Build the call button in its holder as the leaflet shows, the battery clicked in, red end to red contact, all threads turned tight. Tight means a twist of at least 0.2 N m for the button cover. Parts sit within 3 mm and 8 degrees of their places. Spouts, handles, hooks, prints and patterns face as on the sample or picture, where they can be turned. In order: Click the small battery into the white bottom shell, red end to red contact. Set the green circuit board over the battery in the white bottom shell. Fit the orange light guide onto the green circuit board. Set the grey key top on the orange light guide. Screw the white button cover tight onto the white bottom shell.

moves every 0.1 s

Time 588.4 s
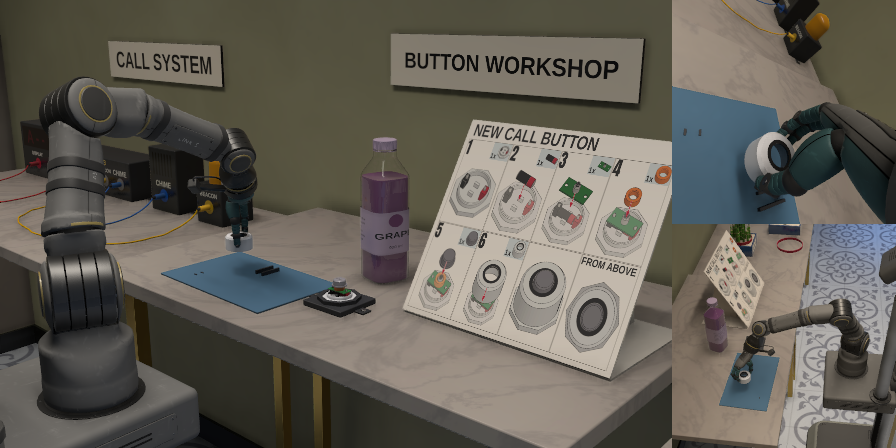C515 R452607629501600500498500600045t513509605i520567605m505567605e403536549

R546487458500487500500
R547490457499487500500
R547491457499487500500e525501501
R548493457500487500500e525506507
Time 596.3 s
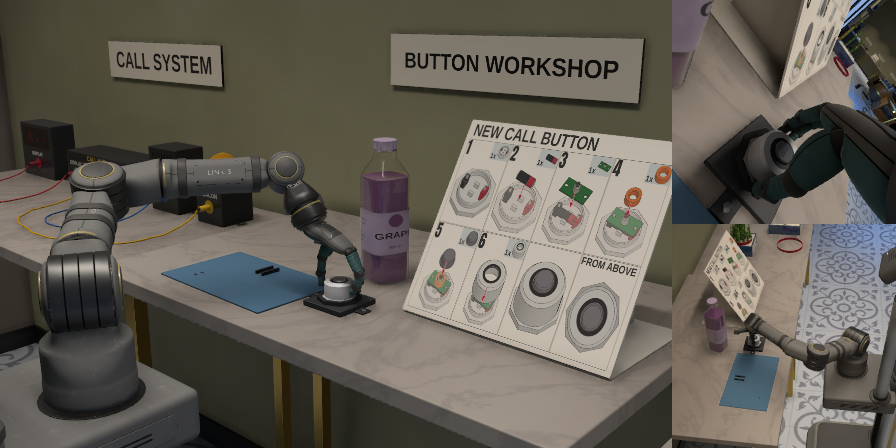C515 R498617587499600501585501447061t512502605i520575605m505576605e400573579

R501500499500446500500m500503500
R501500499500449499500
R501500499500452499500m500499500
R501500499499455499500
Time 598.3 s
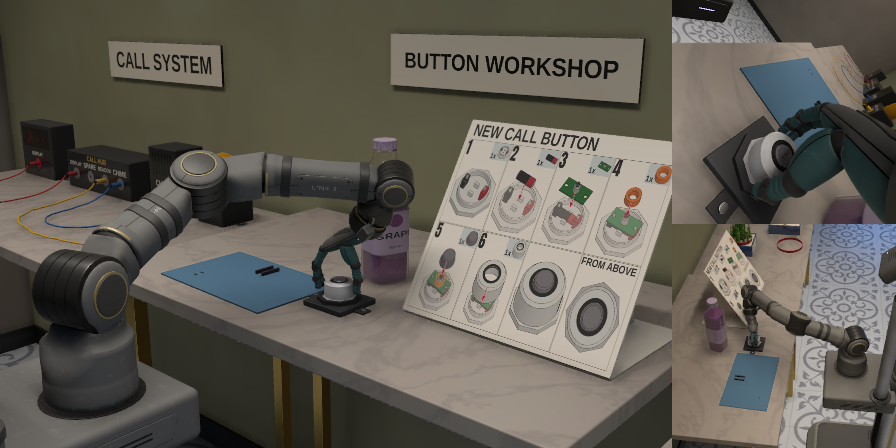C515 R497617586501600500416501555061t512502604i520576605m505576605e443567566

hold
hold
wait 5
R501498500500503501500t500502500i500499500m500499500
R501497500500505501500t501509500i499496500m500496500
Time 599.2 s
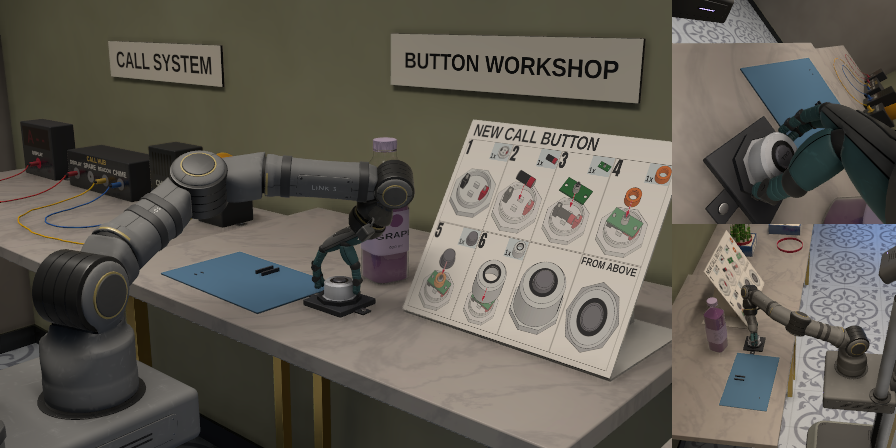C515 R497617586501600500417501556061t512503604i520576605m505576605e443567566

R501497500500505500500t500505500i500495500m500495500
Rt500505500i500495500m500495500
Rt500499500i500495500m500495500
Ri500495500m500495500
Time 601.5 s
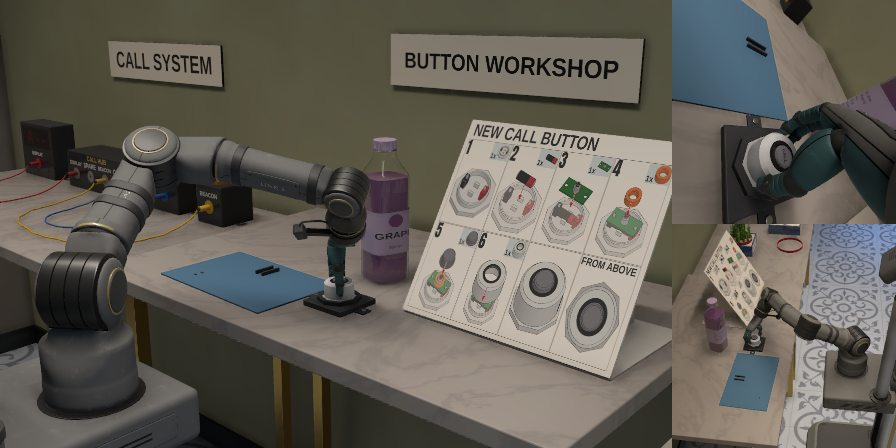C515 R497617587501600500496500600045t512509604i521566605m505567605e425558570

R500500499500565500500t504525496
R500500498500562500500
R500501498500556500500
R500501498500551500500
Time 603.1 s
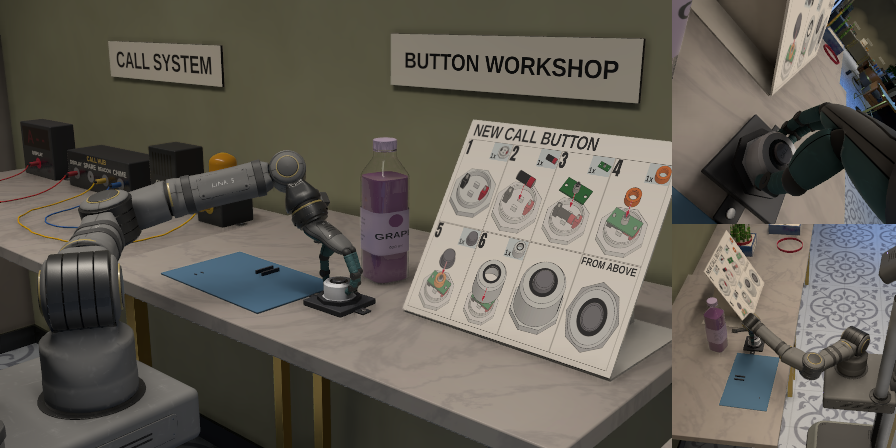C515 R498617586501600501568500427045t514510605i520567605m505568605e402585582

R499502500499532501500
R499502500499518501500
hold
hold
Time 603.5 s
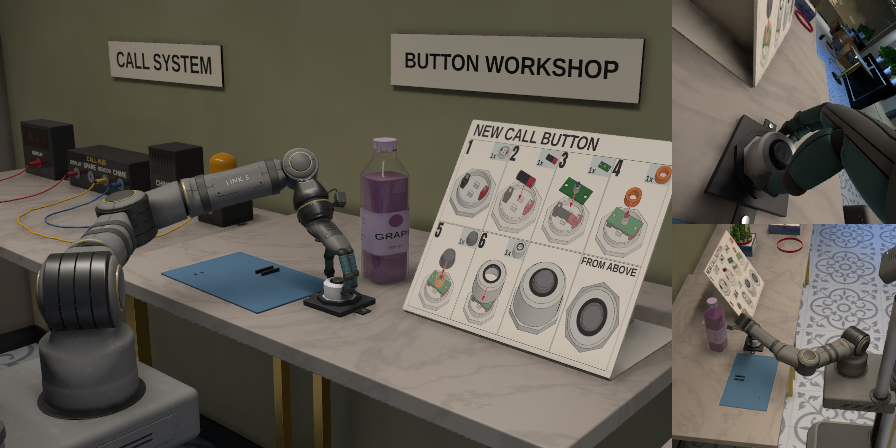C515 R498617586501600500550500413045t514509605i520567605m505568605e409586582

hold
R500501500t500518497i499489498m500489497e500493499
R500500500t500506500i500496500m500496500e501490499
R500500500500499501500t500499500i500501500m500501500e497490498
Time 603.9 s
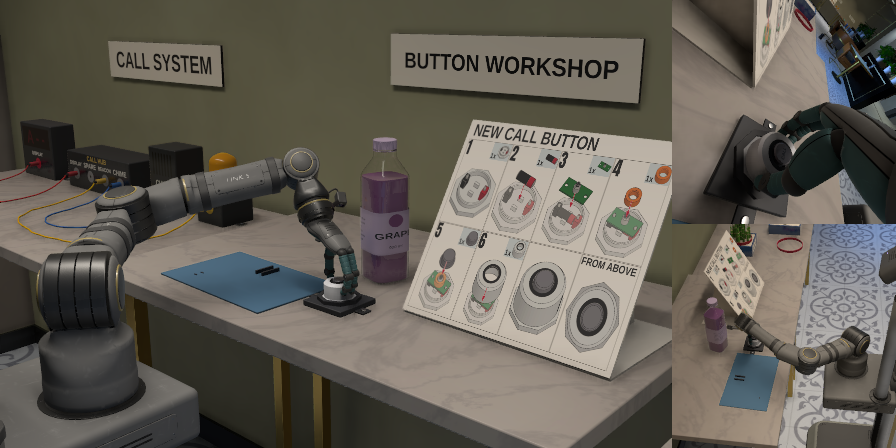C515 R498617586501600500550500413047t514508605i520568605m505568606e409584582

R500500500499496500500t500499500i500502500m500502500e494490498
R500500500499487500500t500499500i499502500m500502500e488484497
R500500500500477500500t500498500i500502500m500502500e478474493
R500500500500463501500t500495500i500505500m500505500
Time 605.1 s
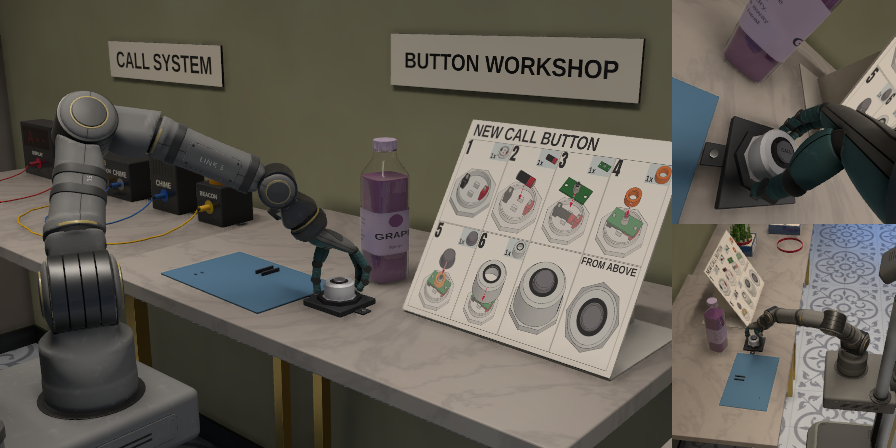C515 R497618586500600500595500531062t513502605i520576605m505576606e402543558

R501500499500456500500
R501498499500451500500e544478452
R501496500501446500500e535494480
R501496501501439499500e529510512
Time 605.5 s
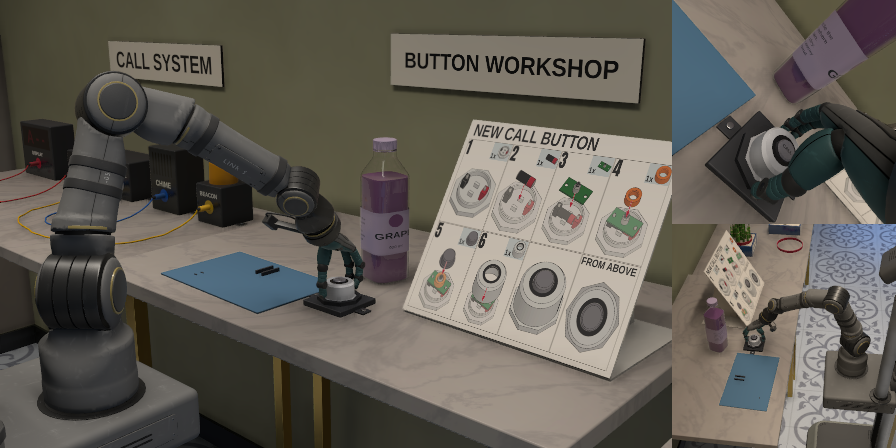C515 R497618586499600499568502574062t513502605i520576605m505576606e417533542

R502497502502435499500e530525535
R502499501501432499500e534538547
R501500500501432500500e539548548
R500500500500434501500e542548536
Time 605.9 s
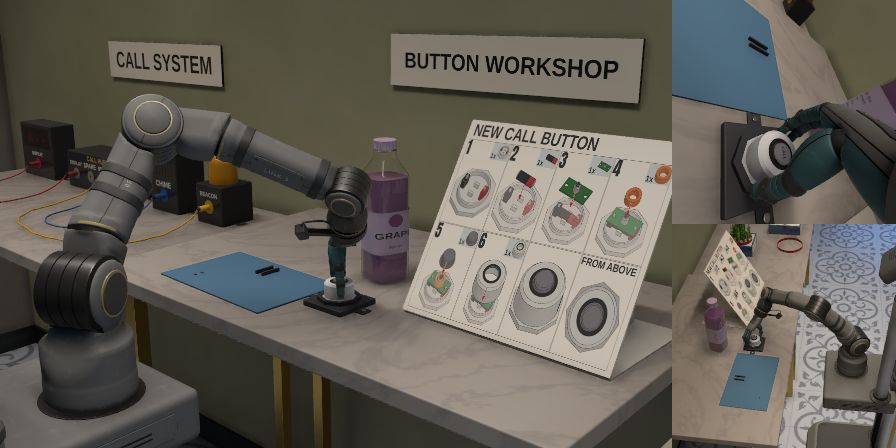C515 R498617586502600500494500600062t513502605i520576605m505576606e428544555

R499501500499438501500t500502500i500498500m500498500
R499502499499447501500i500499500e533541517
R500501499499458501500t500511500i500495500m500495499e523541518
R499501500500474501500t499500500i499500500m500500499
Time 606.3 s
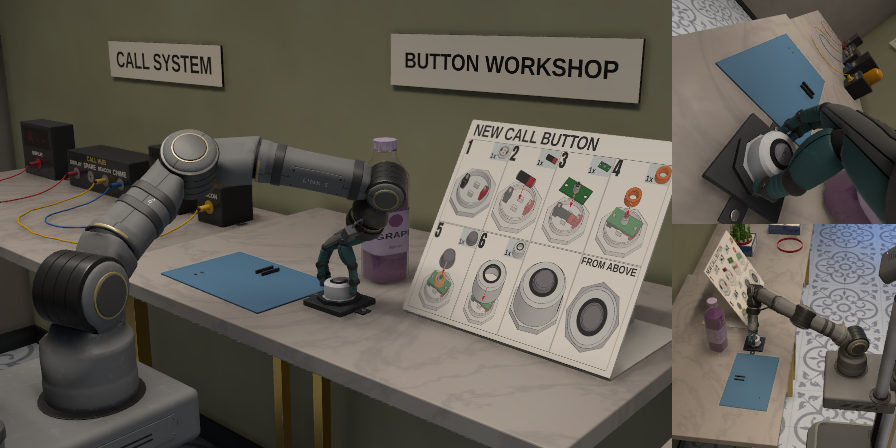C515 R498617586501600500430501572054t513507605i520574605m505573605e440558563

Rt500509500i500495500m500495499
Rt500497500i500501500m500501501
R500500499500499500500t500500499i500498500m500498501
Rt500497500i500495500m500495501
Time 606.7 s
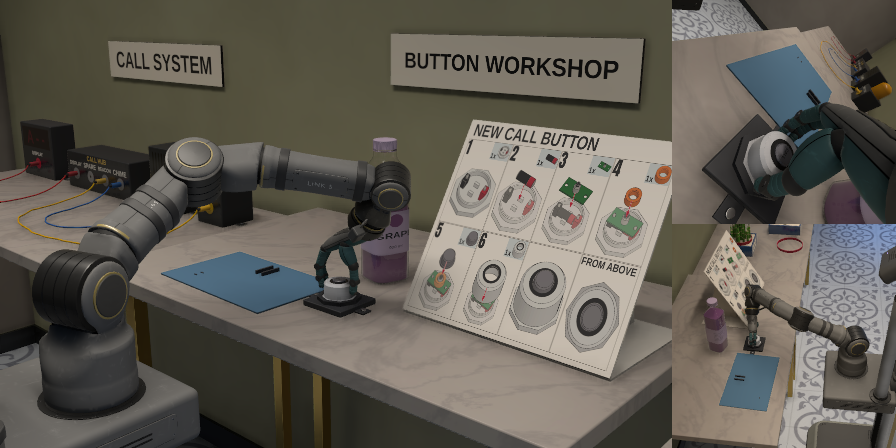C515 R498617586501600500426500567053t513507605i520572605m505572606e442562564

Ri500496500m500495500
Rt500499500i500496500m500495500
Rt500499500i500495500m500500499
hold
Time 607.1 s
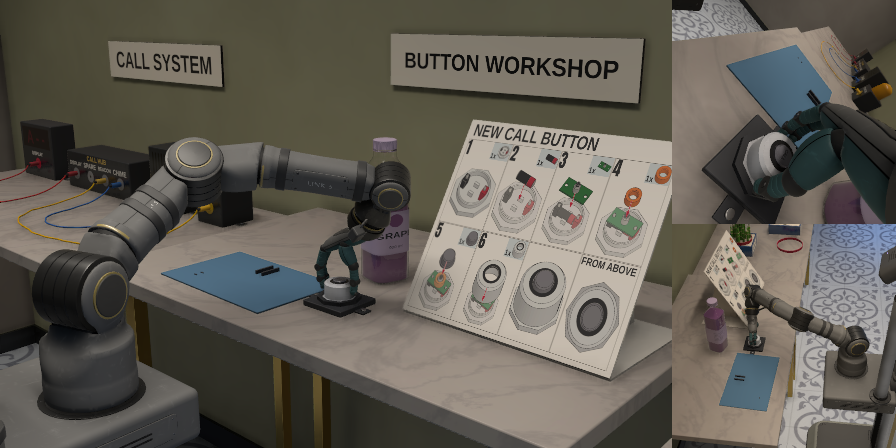C515 R498617586501600500426500567050t513505605i520568606m505569605e442562564

Rt500504500i500498500m500497499
Rt500514499i499494499m500492499
Rt501523497i499490498m500488497
Rt501524496i499488498m500487497
Rt502525496i499486498m500486497
Rm500486497
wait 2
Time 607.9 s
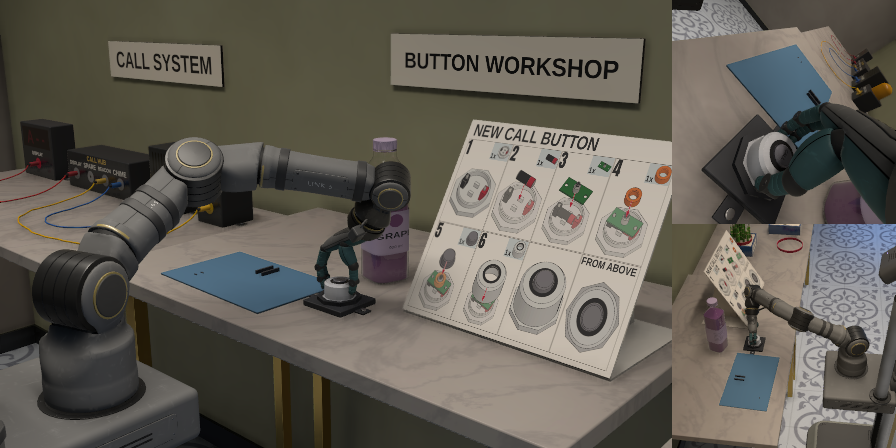C515 R498617586501600500426500567046t513508605i520566605m505567605e442562564

R501500500500506500500t502531493i498484497m500483496
R501500500500517500500t502533492i498483496m500483495
R501500500500531500500
R501501499500543500500
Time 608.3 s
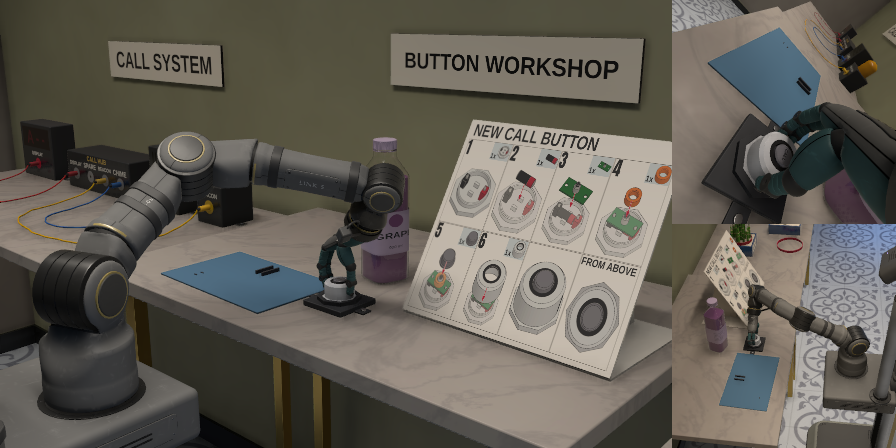C515 R498617586501600500444500583045t513509605i520566605m505567605e439560564

R500500499500553500500
R500500499500560500500
R500500499501561500500
R500501499501558500500
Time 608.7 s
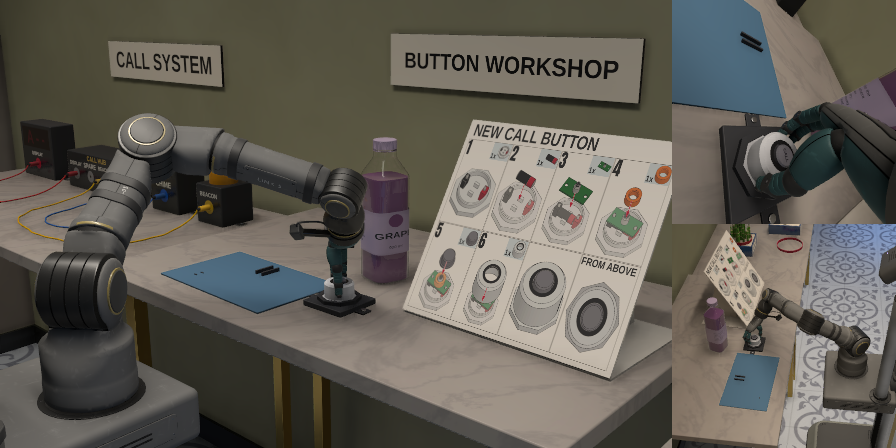C515 R498617587501600500502500600045t512509605i520566605m505567605e424553566

R500501498501551500500
R501501498500543500500
R501501499500536500500
R501501499500532500500
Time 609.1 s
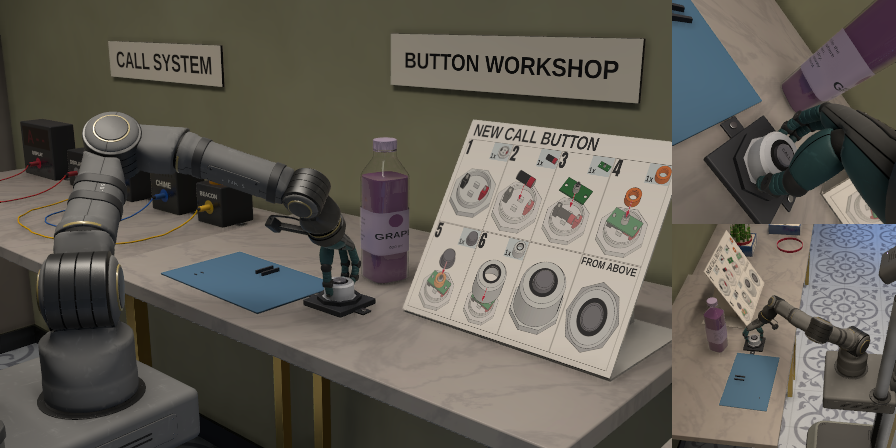C515 R498617586500600500560499580045t512509605i520567605m505567605e410552568

R500501499500530500500
R500501499500529500500
R500501499499529500500
R500501499499529500500
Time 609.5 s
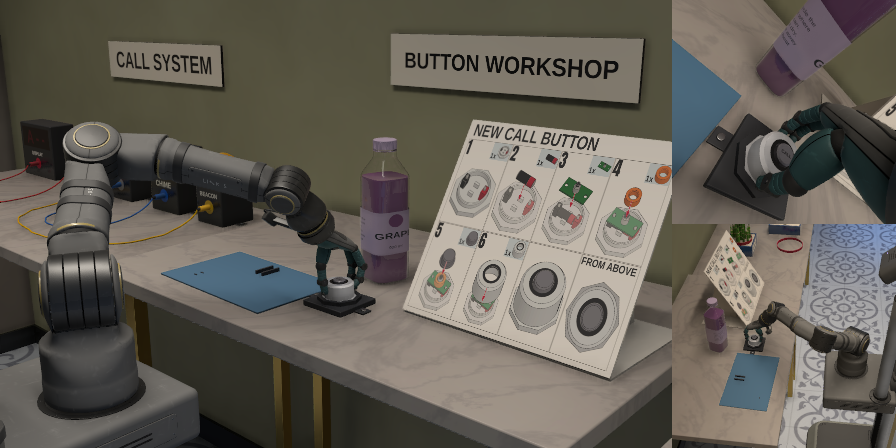C515 R498617586500600501582499557045t512509605i521567605m505567605e401556570

R500501499499529500500
R500501499500529500500
R500502500500529500500
R500502500500529500500
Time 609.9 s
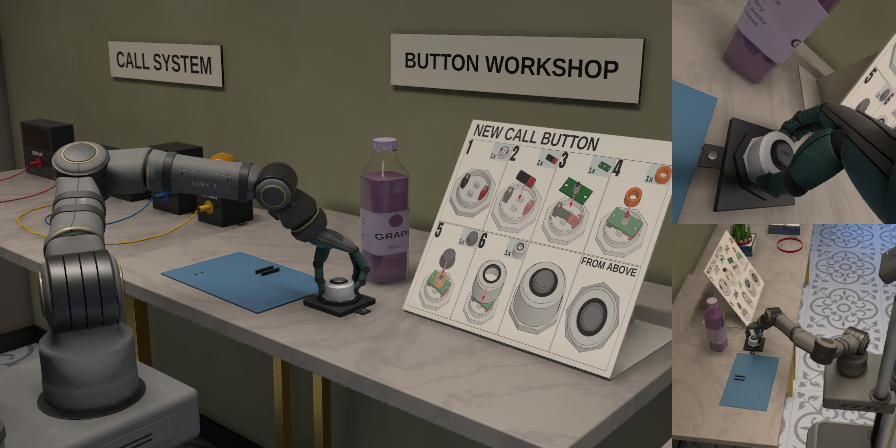C515 R498617586501600501598499520045t513509605i521567605m505567605e395564574

R500502500499529500500
R500502500499530501500
R500502500499530501500
R500502500500530500500t504532492i498482497m500481495
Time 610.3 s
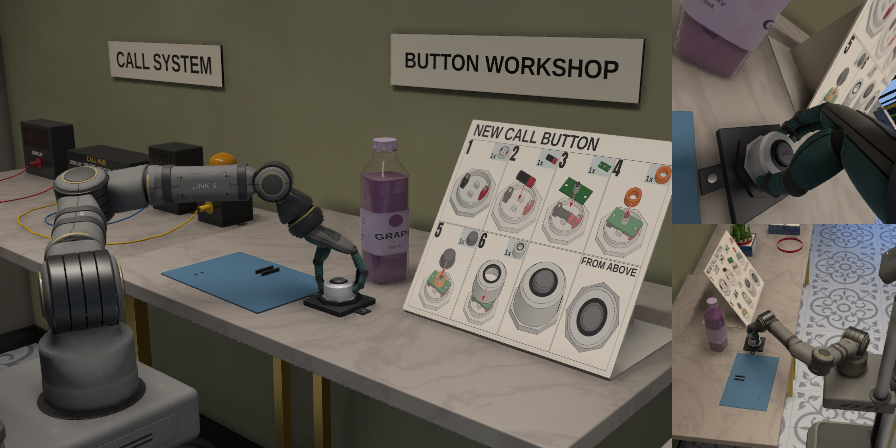C515 R498618586501600501599500489045t513509605i521567605m505567605e393575578

R499501499500530500500
R499502500500530500500
R500502500499530501500
R500502500499530501500
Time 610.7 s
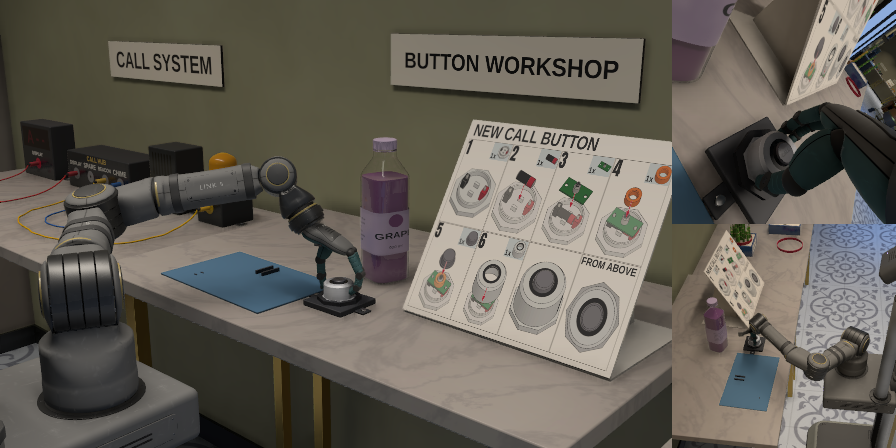C515 R498618586501600500587499450045t514510605i521567605m505567605e396582580

R500502500500530501500
R500501500500529501500
R500501500500529501500
R500502500500529500500
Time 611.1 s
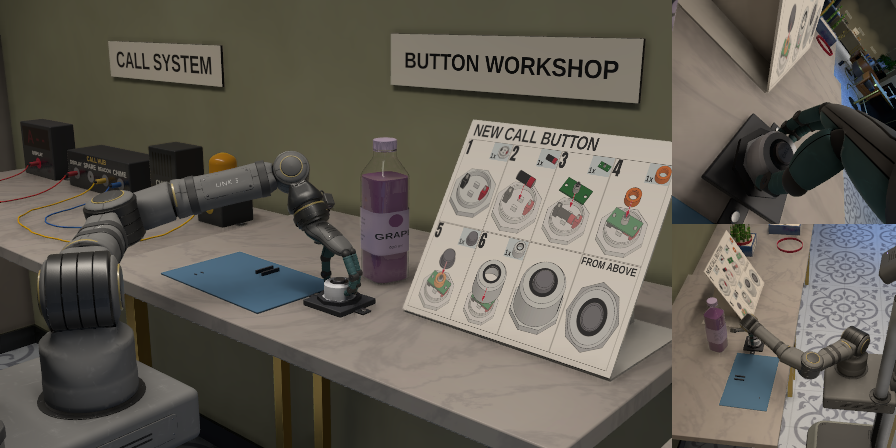C515 R498618586501600501567500426045t513510605i521567605m506567605e404586582

R499502500500524500500
R499502500500515501500
hold
hold
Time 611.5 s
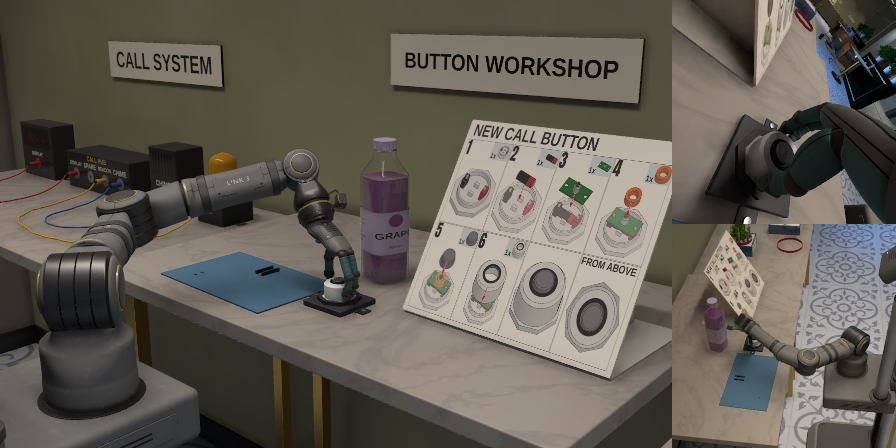C515 R498618586501600500550500413045t512510605i522567605m506568605e409586582

hold
R499500500t504524496i497486498m499485496e499494499
R499499500t501508499i499495499m500495499e500491499
R499499500500499500500t500499500i500501500m500501500e498490499
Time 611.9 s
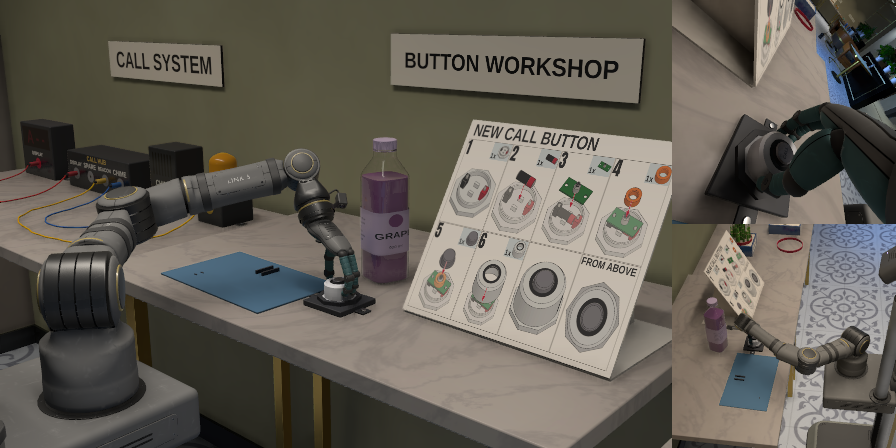C515 R498617586501600500549500413046t511509604i522567605m506568606e409584582

R499499500500496500500t500499500i500501500m500501500e494488498
R500499500499489500500t500498500i500502500m500501500e488482496
R500499499499480501500t500498500i500502500m500501500e482473493
R500499499499469501500t500495500i500505500m500505500e476460487
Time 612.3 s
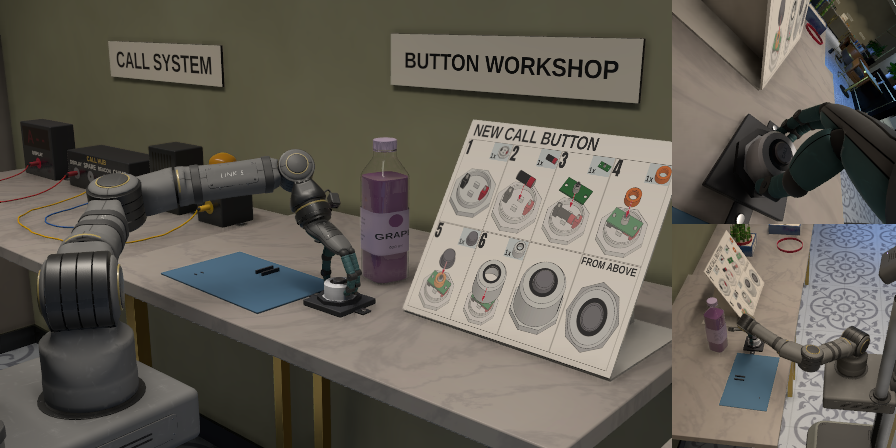C515 R498617586501600500563499422051t511506604i522570605m506570606e406578581

R500500499500459500500t501493500i499508500m499509500
R500501500500453500500t501495500i499506500m499506500e475454478
R500501500500452500500t501498500i498503500
R501500500499453500500m500499500
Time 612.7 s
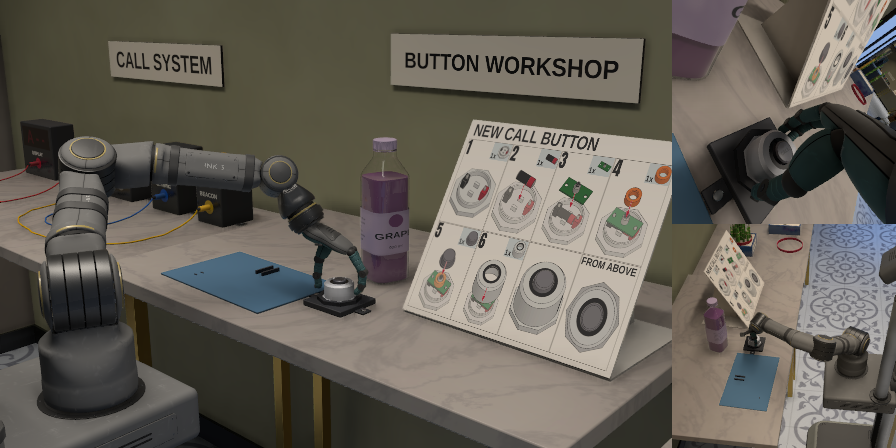C515 R498617586500600500594500467063t512501605i520576605m505577606e397562574

R501500499500456499500t500502500i499498500m500498500
R501500499500461499500t500503500i500499500
R501499499500468499500t501512500i500495500m500495499
R501499500500480500500t500502500i500499500m500499499
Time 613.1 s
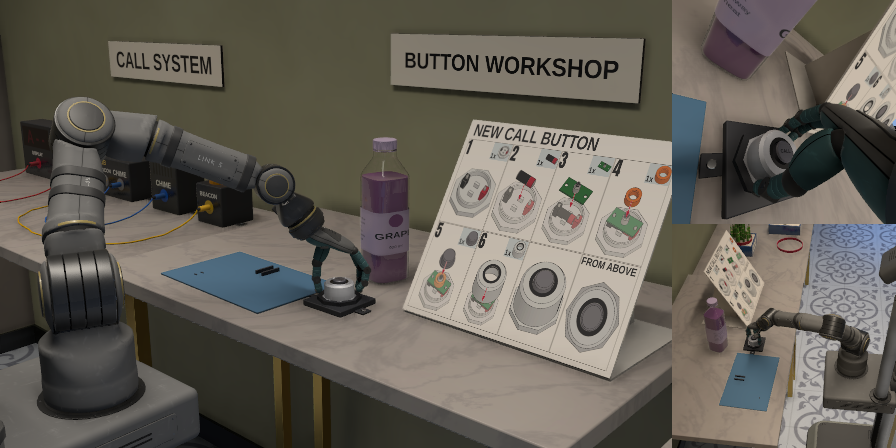C515 R498617586501600500599499512054t513507605i520574605m505574605e400545561

R501499500500490500500t500510500i500494500m500494499
Rt500497500i500501500m500501500
Rt500501500i500498500m500498501
Rt500498500i500496500m500495501
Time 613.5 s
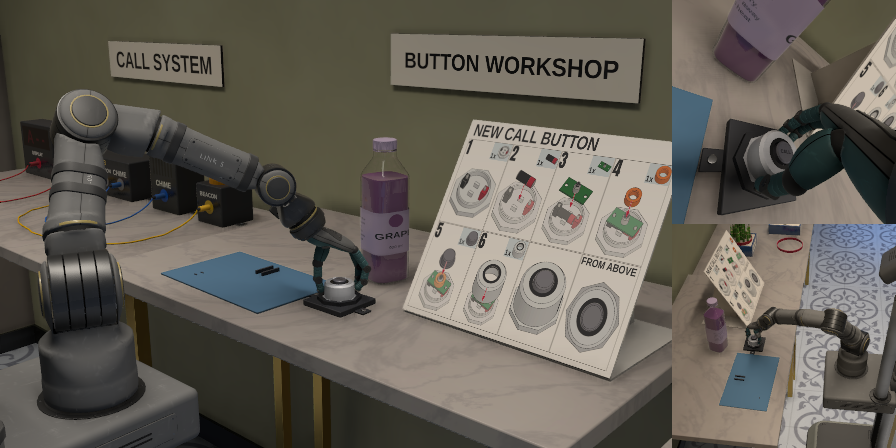C515 R498617586501600500599499517052t513508605i520572606m505572605e402542558

Ri500496500m500495500
Ri500496500m500495500
Rt500505500i500499500m500498499
Rt501515499i499494500m500494499
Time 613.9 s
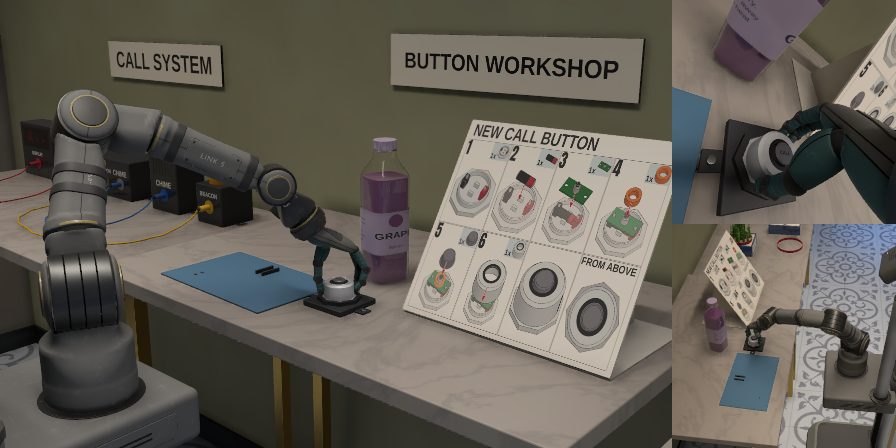C515 R498617586501600500599499517049t513508605i520569606m505569605e402542558

Rt501524496i499490499m500490497
Rt502524495i499488498m500488497
Rt501525495i499486498m500486497
hold
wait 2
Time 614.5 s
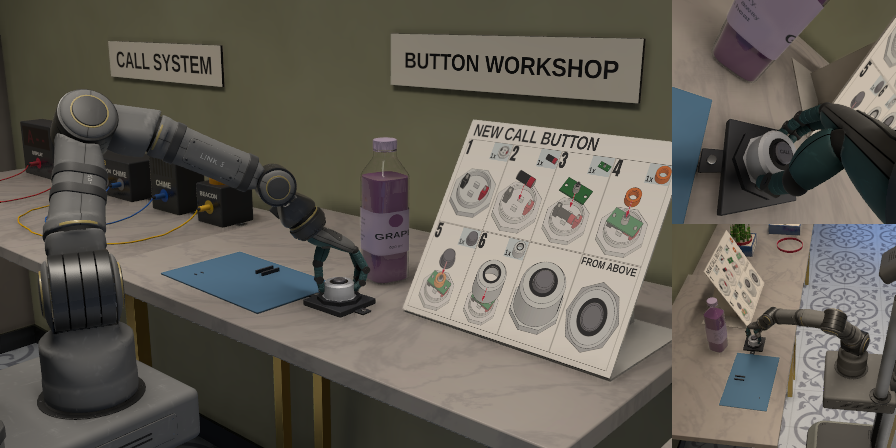C515 R498617586501600500599499517046t513510605i520568605m505568605e402542558

R500500500500502500500t502529493i499485497m499485496
R500500500500509500500t503532491i499483497m499483495
R500500500500518500500t503533491
R500501500500525500500
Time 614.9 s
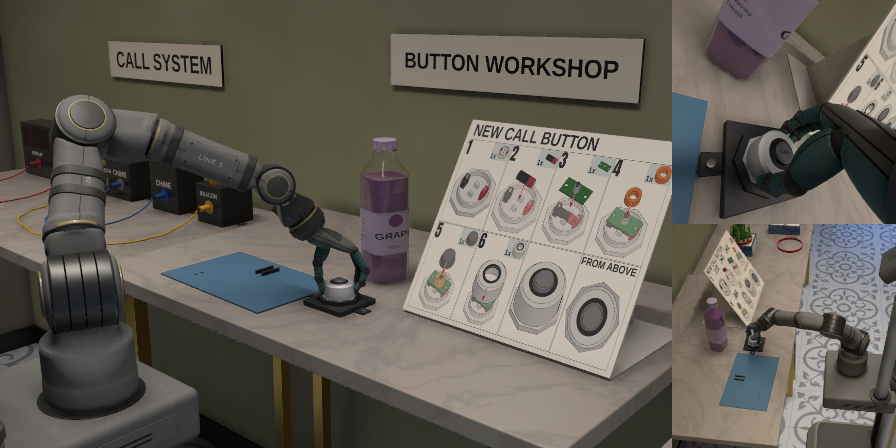C515 R498617586501600500600499507045t512510604i521568605m505568605e400546561

R500501500500528500500
R500502499500529500500
R501502499500528500500
R501501499500523500500t509532492i497483497m499481495
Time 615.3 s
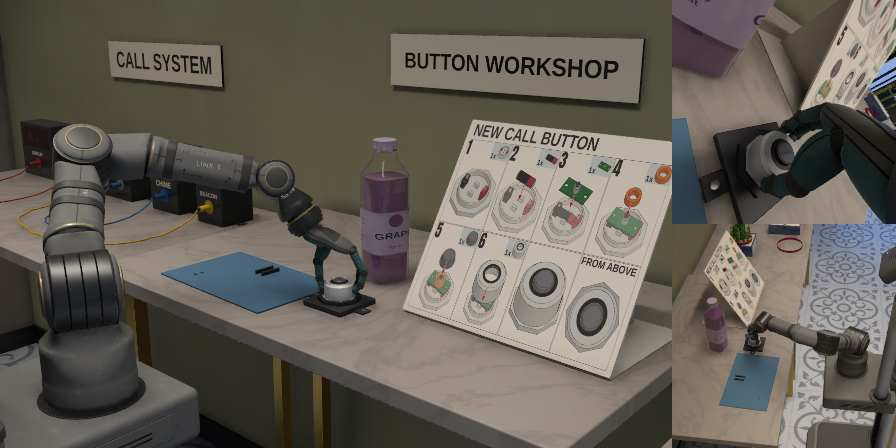C515 R498617587501600500598499478045t508511604i522568605m506569605e396558571

R500501499500517500500
R500501498500513501500t514532492
R501500499500497500500
Rt516532492
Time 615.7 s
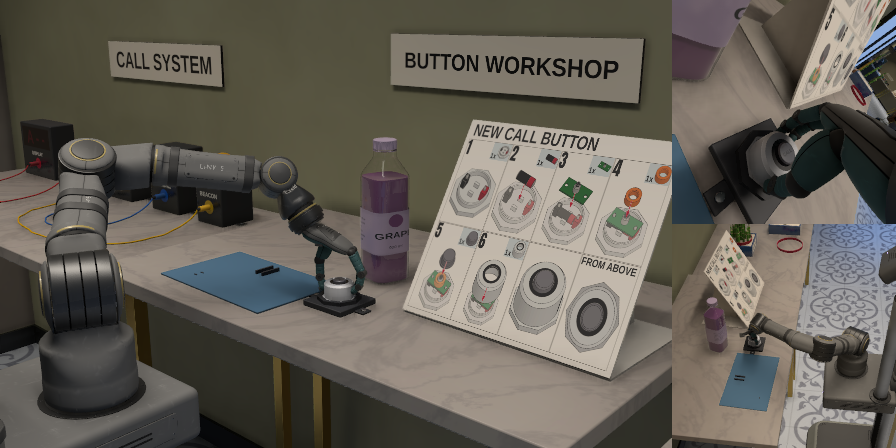C515 R498618587501600500592499462044t505511604i523567605m506569605e397562574

Rt517532491i495484497
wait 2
Rt509521497i498490499m500489498
Rt501504500i500498500m500498500
Rt499499500i501501500m500501500
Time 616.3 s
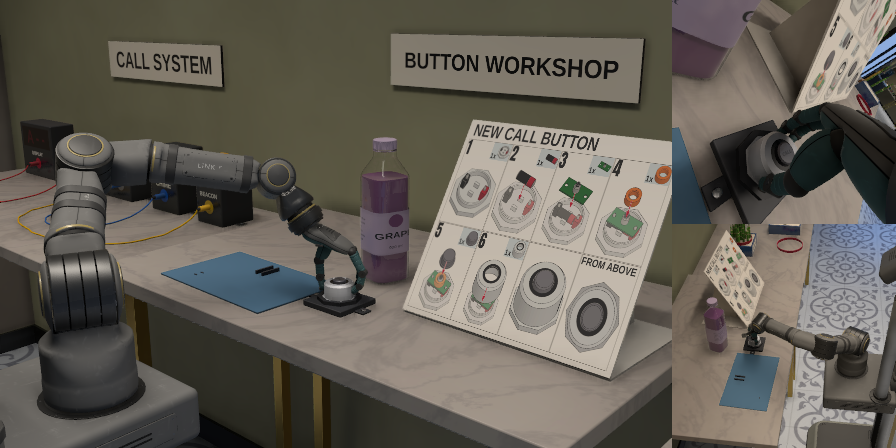C515 R498617587501600500595499467046t509510604i522568605m505569605e396561573

Rt499499500i500502500m500501500
Rt500499500i500502500m500502500
Rt501498500i500502500m500502500
Rt502492500i499507500m500507500
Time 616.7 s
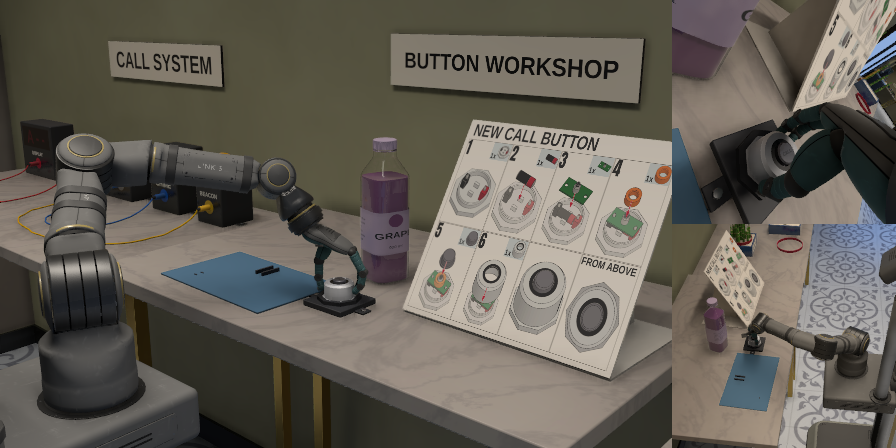C515 R498618587501600500594499466051t509507604i522570605m505572605e396561573

Rt503489500i499511500m500512500
Rt503491500i498509500m500510500
Rm500504500
Rt502499500
hold
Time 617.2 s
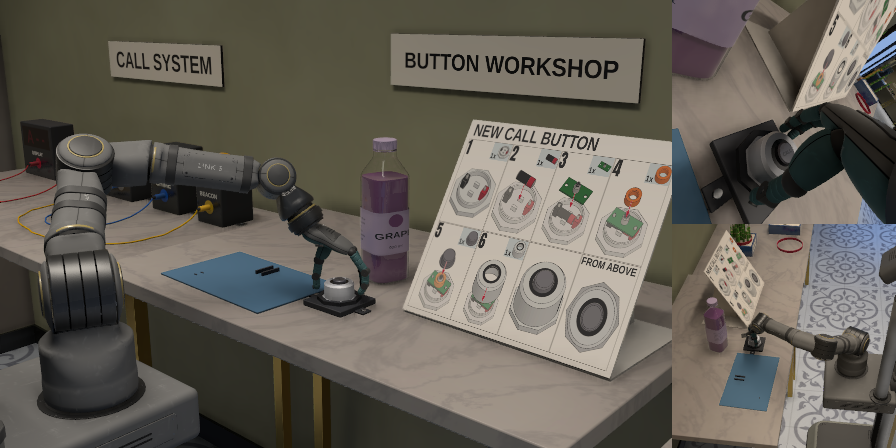C515 R498618587501600500594499466071t512498604i520580605m505581606e396561573

R500498499t501496500i500504500m500503500
R500496499
R501491499i500504500m500504500
R501484499500500501500
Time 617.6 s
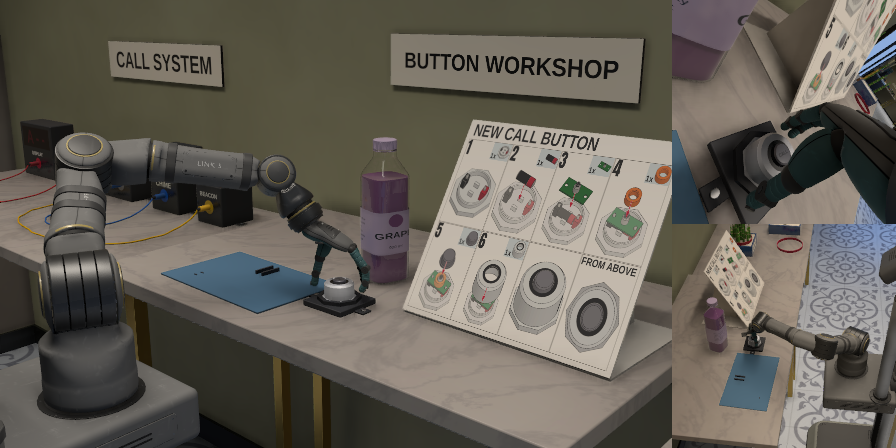C515 R498616586501600500594499466079t513493604i520585605m505585606e396560572

R500475499500500502500
R499464498
R497457497
R496457495
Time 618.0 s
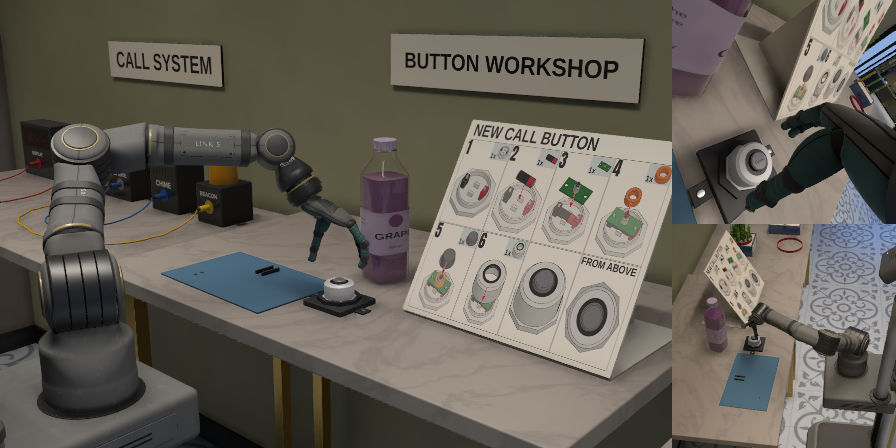C515 R497605586500600500594500466079t513493604i520585605m505585606e396557570

R495462494
R495472494
R496481495
hold
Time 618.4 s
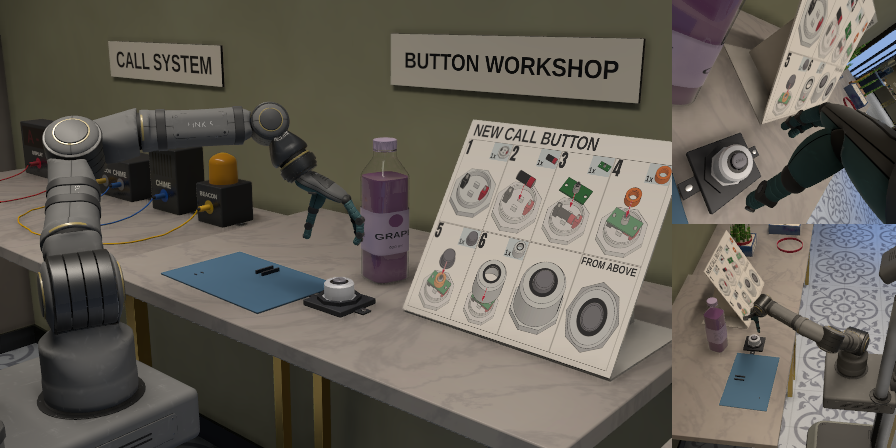C515 R495594584500600500594500466079t513493604i520585605m505585606e395553567

R499496498
hold
hold
R501500500
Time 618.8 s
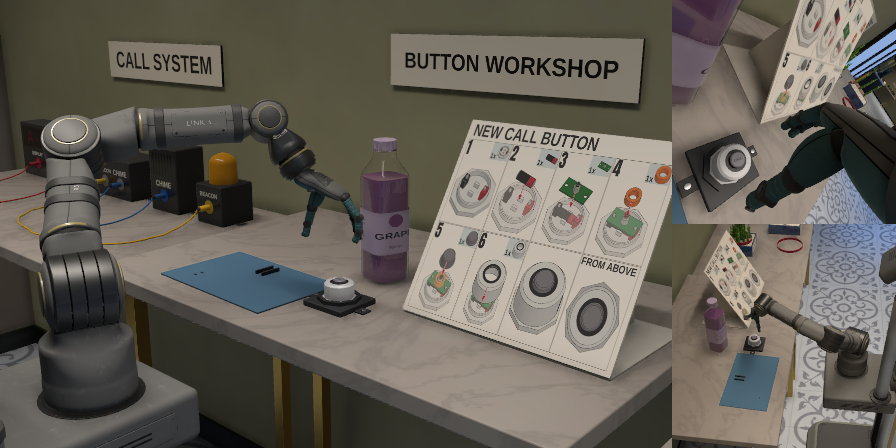C515 R495593584500600500594500466079t513493604i520585605m505585606e395553567

hold
hold
hold
hold
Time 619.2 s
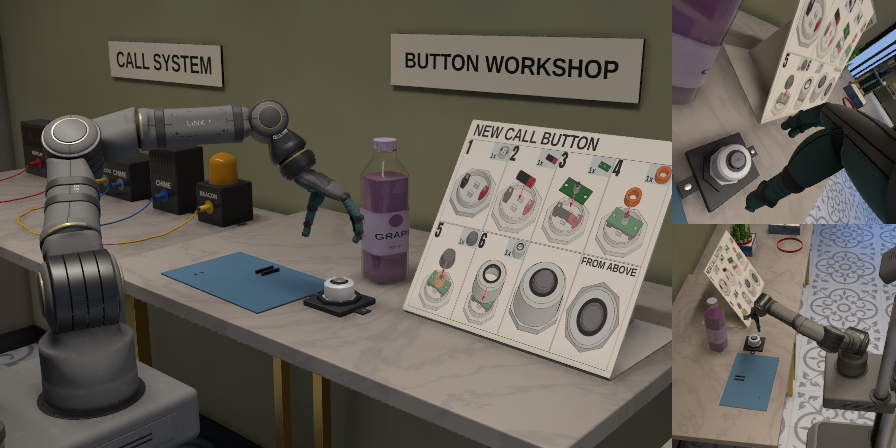C515 R495593584500600500594500466079t513493604i520585605m505585606e395553567

hold
hold
hold
hold
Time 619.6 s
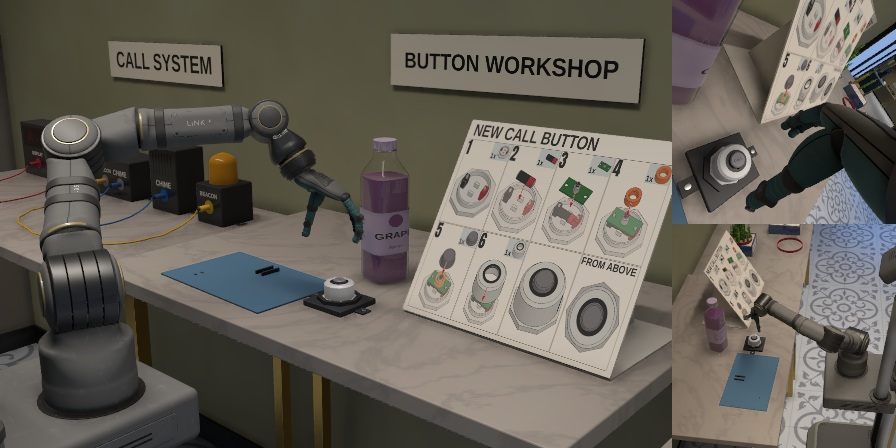C515 R495593584500600500594500466079t513493604i520585605m505585606e395553567

done
